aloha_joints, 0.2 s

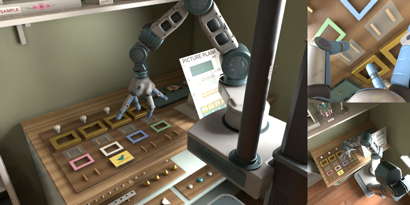R joints 34 -80 26 113 0 41 45, 454 163 74, 0 0 -100, 100 0 0, 58, tips 0 -39 157, 124 0 138, 0 39 158, -124 0 138. Torso joints 546. Base. Camera -375 694 645, 72 -51 -48, -59 -80 -4
[0.598, -1.389, 0.457, 1.967, 0.007, 0.719, 0.784, 0.36, 0.000, -0.039, 0.157, 0.124, 0.000, 0.138, 0.000, 0.039, 0.158, -0.124, 0.000, 0.138, 0.546, 0.000, 0.000, 0.000]

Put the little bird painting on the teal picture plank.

[0.514, -1.445, 0.452, 1.977, 0.000, 0.716, 0.925, 0.36, 0.000, -0.039, 0.157, 0.124, 0.000, 0.138, 0.000, 0.038, 0.157, -0.124, 0.000, 0.138, 0.546, 0.000, 0.000, 0.000]
